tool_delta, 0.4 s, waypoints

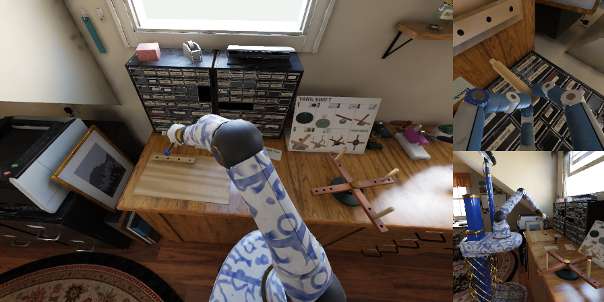R -256 594 587, -52 58 62, -34 -81 48, 8, tips 0 -5 131, 14 6 146, -14 6 146. Base. Camera 784, 0 78 63, 100 0 0

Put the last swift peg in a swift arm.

R393473402503489509492t500500500i494499498m507499498 B500500500
